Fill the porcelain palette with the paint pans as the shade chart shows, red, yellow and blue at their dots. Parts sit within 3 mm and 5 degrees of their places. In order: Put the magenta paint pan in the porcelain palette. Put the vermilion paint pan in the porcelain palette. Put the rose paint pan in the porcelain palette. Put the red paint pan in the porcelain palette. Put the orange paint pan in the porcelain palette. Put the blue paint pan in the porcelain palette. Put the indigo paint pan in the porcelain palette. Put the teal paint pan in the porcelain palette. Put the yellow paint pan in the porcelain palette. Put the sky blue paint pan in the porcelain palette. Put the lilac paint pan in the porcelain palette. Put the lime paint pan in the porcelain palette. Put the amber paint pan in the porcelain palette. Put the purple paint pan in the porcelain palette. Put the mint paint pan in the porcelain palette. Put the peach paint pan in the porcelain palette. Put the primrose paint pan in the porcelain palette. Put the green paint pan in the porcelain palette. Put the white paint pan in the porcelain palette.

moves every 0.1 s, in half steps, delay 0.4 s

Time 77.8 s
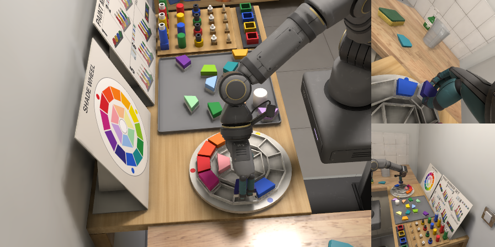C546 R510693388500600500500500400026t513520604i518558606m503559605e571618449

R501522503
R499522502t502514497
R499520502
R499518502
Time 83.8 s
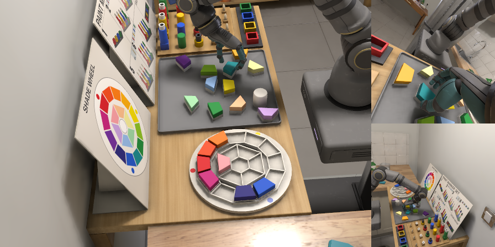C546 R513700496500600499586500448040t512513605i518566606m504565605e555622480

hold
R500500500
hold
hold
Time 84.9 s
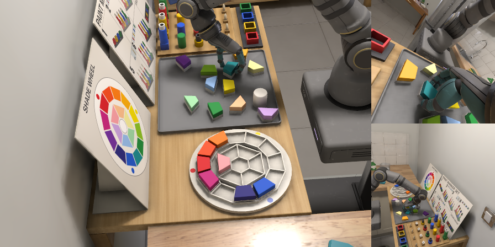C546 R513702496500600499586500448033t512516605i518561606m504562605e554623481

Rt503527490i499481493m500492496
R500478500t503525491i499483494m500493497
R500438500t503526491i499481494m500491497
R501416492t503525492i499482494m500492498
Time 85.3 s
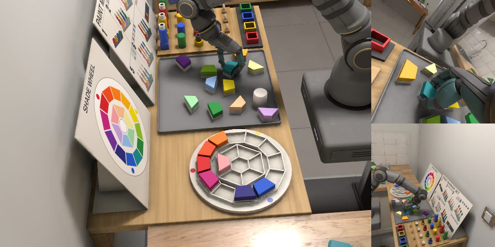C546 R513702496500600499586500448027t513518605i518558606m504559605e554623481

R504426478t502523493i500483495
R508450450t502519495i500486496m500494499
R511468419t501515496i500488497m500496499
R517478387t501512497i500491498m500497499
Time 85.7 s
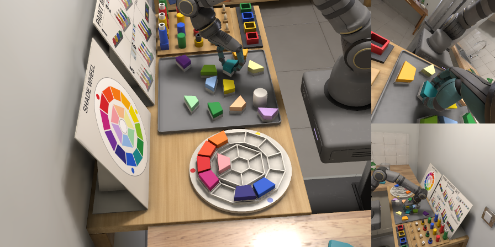C546 R513701496500600500586500448025t512520604i517557605m504558604e555622481

R521486365t501509498i500493498
R524492351501498498500t501508498m500497499
R524496346t501512498i499491498m500496499
R522498344t502519495i499488496m500494498
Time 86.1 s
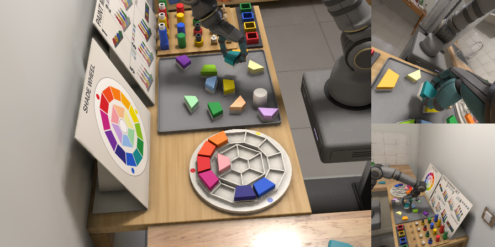C546 R514688489500600500586500448026t512519604i518557605m503558605e561618478

R522500344t502523494i499485496m500493498
R524500345
R524500345497500501500t502521494
R524500346t502519495i500486496m500494498
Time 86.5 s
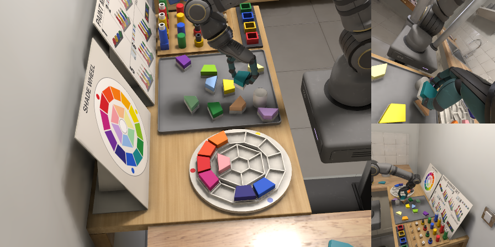C546 R518686463500600501586500449026t512518604i518557605m503558605e567614472

R522500346497498501500t502516496i500489497m500495499
R520502356t501513497i500490497m500496499
R518504372t501511498i500492498m500497499
R513508402t501509498i500493498
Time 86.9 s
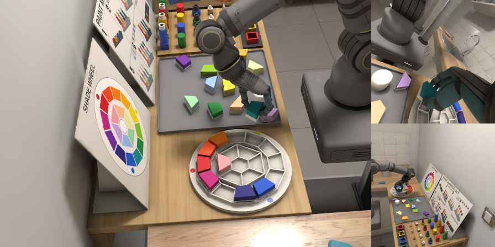C546 R522686439501600501586500449025t512520604i517557606m503558605e569614467

R508512434t501509498i499494498m500498499e487516467
R503522463t501508498
R502534484t501511498i499493498
R499534497t502516496i500490497m501495498
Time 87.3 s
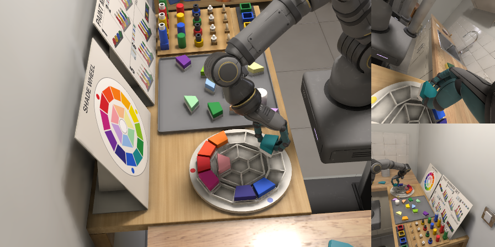C546 R527686409500600501587500451026t512519605i518557606m503558605e565617460

R499522502500500500500t502522494i500486496m501493498
Rt502523493i500485496
Rm500493498
hold
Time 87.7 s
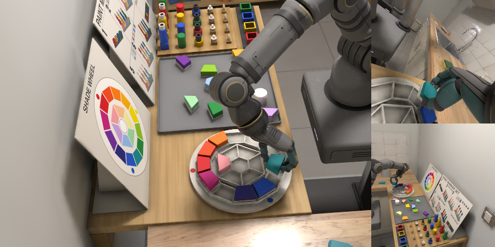C546 R529690399500600500587500450027t512518604i517557605m503558605e563619455

Rt503520494i499486496
R499502504500502500500t502517496i499488497m500494499
R499508504500504500500t502514496i499490497m500495498
R500516504500506500500t502512497i499491497m500496498
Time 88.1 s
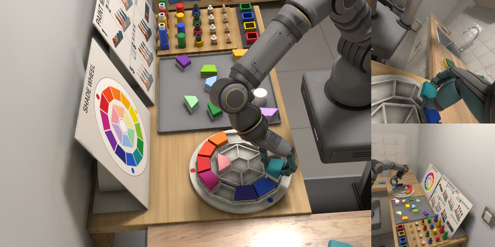C546 R529693399500600500587500450025t512519604i518557605m504558605e562620455

R500522504t502510498i499493498m500497499
R501524503t502511498i499493498
R499522502t502517496i499489497m500495499
R499518502t502520494i499487496m500494498
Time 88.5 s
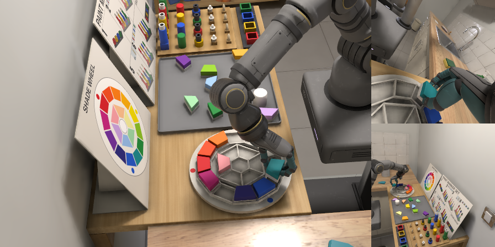C546 R529694399500600500586500449026t512519604i518557606m504558605e562620455

R499516502
R499512502t502519495
hold
hold
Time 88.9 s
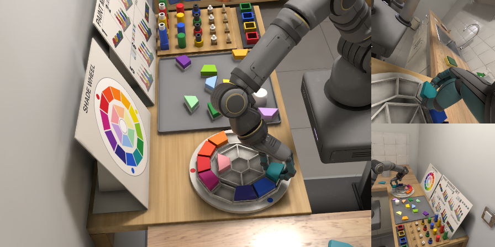C546 R529698400500600500585500448026t513519604i517557605m504558605e561620455

Rt501518496i500488497
Rt501517496
Rt501516496
R499500502t501508498i500494498m500497499
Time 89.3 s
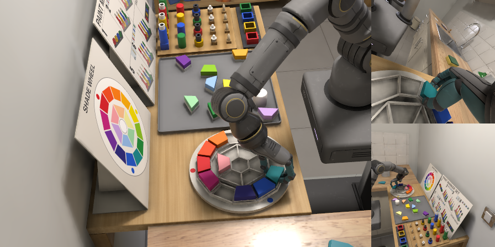C546 R529700400500600500585500448026t512519604i517557605m504558605e561621454

Rt501500500i499500500m500499500
Rt500499500i500501500m500501500
Rt500499500i500502500m500502500
Rt500499500i500502500m500503500
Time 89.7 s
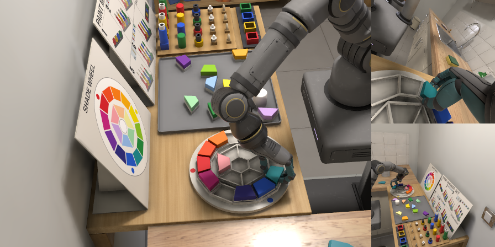C546 R529700400500600500585500448026t512519604i517557605m504558605e561621454

Rt500498500i500503500m500503500
Rt500495500i500506500m500505500
R499498502t500497500
Rm500503500
hold
R499482502t501500500
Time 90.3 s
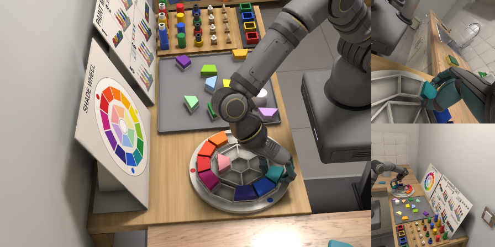C546 R529701400500600500585500448033t512516605i517561606m504561605e561621454

R499450502
R493432506500496500500
R482442514500490500500
R461462530500482500500
R439478548498472499500
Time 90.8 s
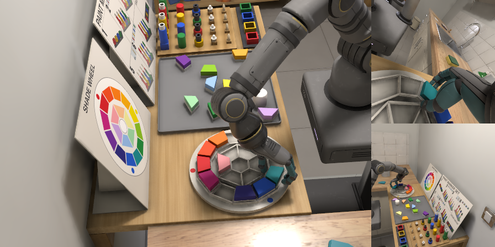C546 R529700400500600500585500448039t512513605i517565605m504565605e561621454

R422484571500466500500
R412490591500464500500
R414494609500464500500
R424498621500468500500
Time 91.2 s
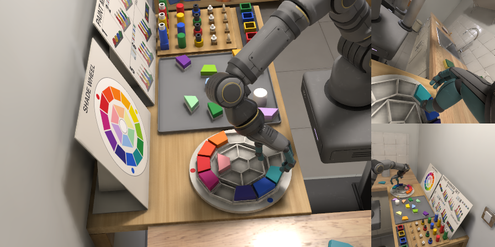C546 R527691401500600500587500451039t513513605i517565605m504565605e561620455

R440500631500472500500
R459500636502476501500
R477500641502478501500
R493500643502482501500
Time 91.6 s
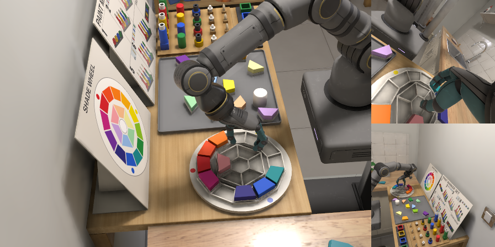C546 R511688416500600500596500472039t513513605i517565605m504565605e553626457

R508500644500484500500e522474538
R524502641500488500500e532468540
R535504629500490500500e535470556
R538508610502492501500e532476574
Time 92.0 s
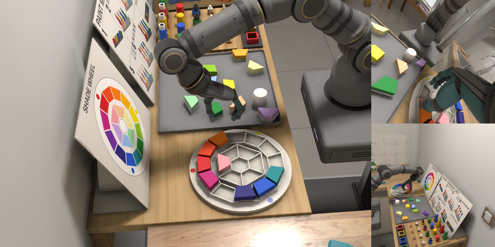C546 R502688440500600500599500488039t513513605i517565605m504565605e549628463

R532514585e524486571
R523520558e516494553
R515526533e505500532
R508534514
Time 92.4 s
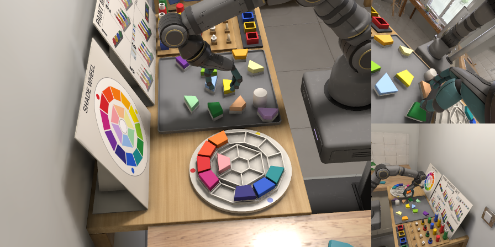C546 R504688462500600499600500496039t513513605i517565605m504565605e554623471

R502532505
R500522500
hold
hold
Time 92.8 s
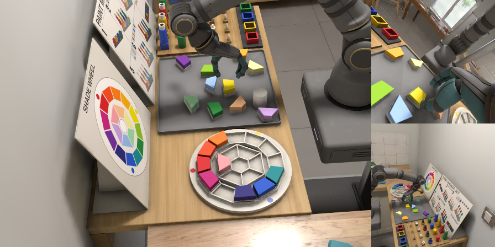C546 R509691476500600500600500499039t513513605i517565605m504565605e557621482

hold
R500516500500498500500
R500532500
R500538500
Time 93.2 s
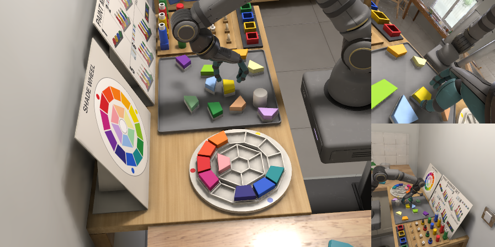C546 R510696477500600500600500499039t513513605i517565605m504565605e556622483

R500528500
R500514500
R500506500
hold
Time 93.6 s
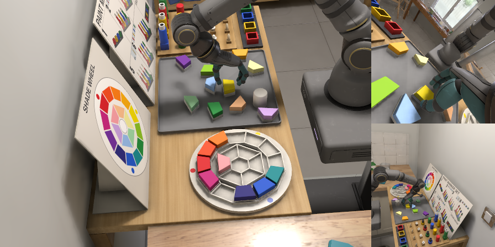C546 R510700477500600500600500500039t513513605i517565605m504565605e555622483

hold
hold
Rt500505500i500495500m500495500
hold
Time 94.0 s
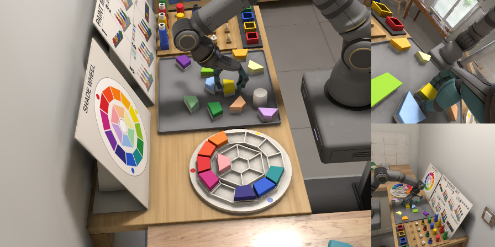C546 R510702477500600500600500500039t513513605i517565605m504565605e554623483

Rt500505500i500495500m500495500
Rt500505500i500495500m500495500
Rt500501500i500499500m500499500
Rt501513497i500491498m500496499
Rt502525492i500484495m500493497
Rt503531488i500480493m500490496
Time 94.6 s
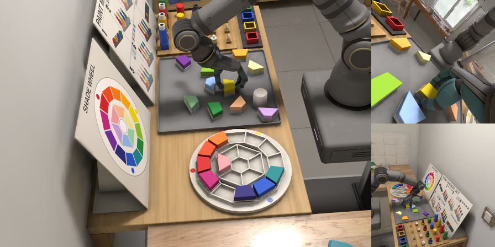C546 R510702477500600500600500500030t513517605i517561605m504560605e554623483

R500478500t503528489
R499438502i499480493m500489496
R500416496500504500500t502526491i498482494m500490497
R502426488500514500500t502522493i498484495m500491497
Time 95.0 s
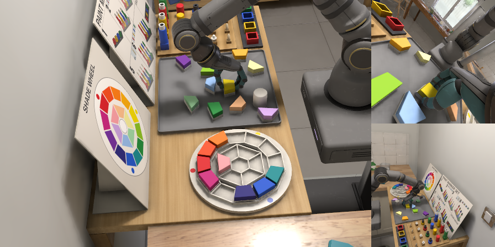C546 R510702477500600500600500500026t513520604i518558605m504559605e554623483

R505452474501532498500t501518495i499487496m500493498
R508470460499552497500t501514497i500490498m500495499
R510480444498570499500t500511497i500492498m500496499
R515486433500584500500t500509498i500493499
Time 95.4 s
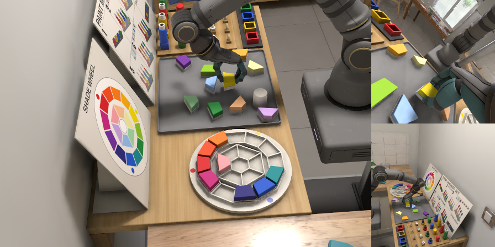C546 R510694477499600500600501499025t513521604i518558605m503559605e557621483

R516492425500592500500t500508498i500494499m501497499
R516496423500596500500t501511498i500492498m501496499
R515498420498598499500t501517496i500489497m500494498
R517498421498598499500t501519495i500488497
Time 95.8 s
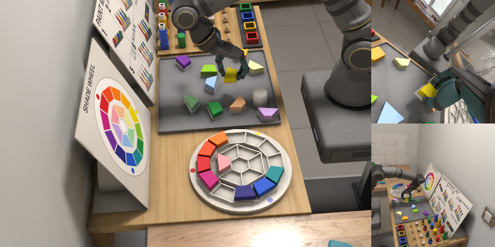C546 R511687470500600500596500472026t513520604i517558605m503558605e560619482

R517498421498598499500
R517500421500598500500
R515500420500598500500t502517495
R515502420499598502500
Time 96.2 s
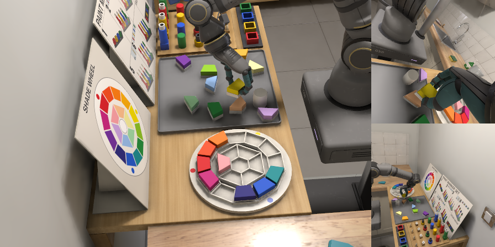C546 R514686457500600501565501424026t513519604i517558605m504558605e568614479

R515504427499592502500t502516496i500490497
R514506439499580502500t501516496
R511508453498562499500
R506512468498542499500i499490497
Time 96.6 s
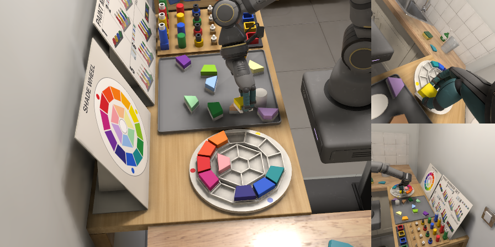C546 R517686442501600501510501401026t513520604i518558605m503558605e583609473

R503520482500524500500
R501534492
R501534498t501518495i500488497m501494498
R500522500
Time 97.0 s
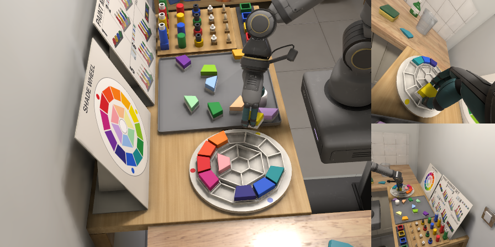C546 R520687430500600500460500408026t513520604i518558605m503558605e598609468

R499508502
hold
hold
hold
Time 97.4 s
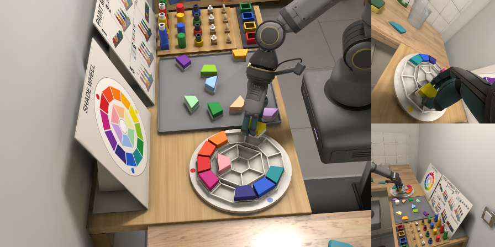C546 R521692428500600500450500413026t513520604i517558605m503558605e598609468

R497506501500502500500
R497512503
R497520503
R497522501
R497524501
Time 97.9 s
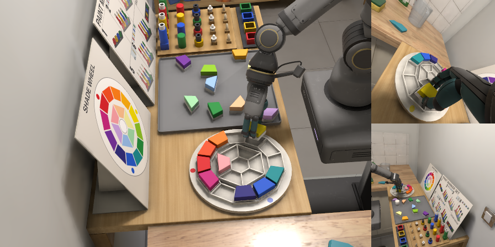C546 R521693428500600500451500413026t513520604i518558605m504558605e597609468

R499522502
R499518502t502517496i499489497
R499514502
R497510501
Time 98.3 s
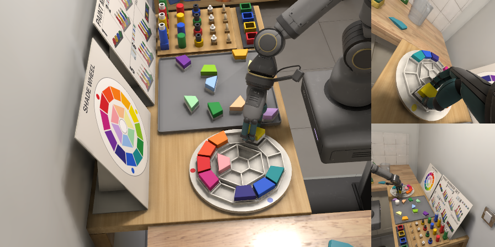C546 R520697428500600500450500413026t513520604i518558605m504558605e595609469

hold
hold
hold
R499500502t500508498i500495499m500497499
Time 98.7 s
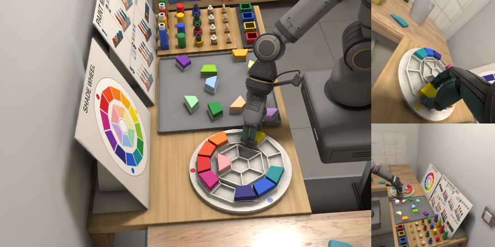C546 R520700428500600500450501413026t513520604i517558605m504558605e593609469

Rt499500500i500499500m500499500
Rt500499500i500501500m500501500
Rt500499500i500502500m500502500
Rt500498500i500502500m500503500
Rt500498500i500503500m500503500
Rt500496500i500504500m500504500
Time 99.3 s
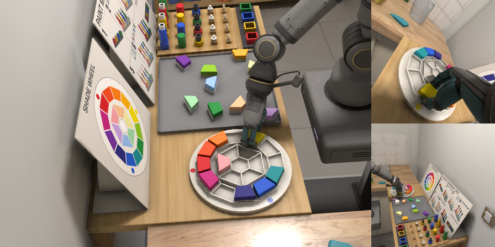C546 R520701428500600500450500413027t513519605i517558605m504558605e592609469

Rt500497500
Rt500499500
hold
R499482502
R499450502
R490432505500504500500
